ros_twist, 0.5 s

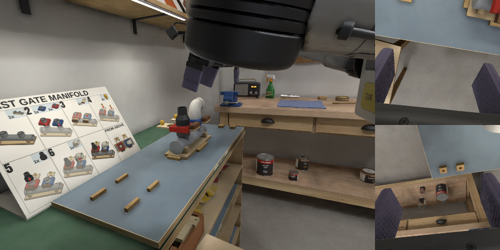R 503 -260 1155, -2 -17 -98, 99 -12 0, 94. L 508 83 1167, 34 -4 -94, -12 -99 0, 94. Base. Camera 362 601 1205, 32 -91 -27, -95 -32 -4

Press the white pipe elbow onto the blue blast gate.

finished: true
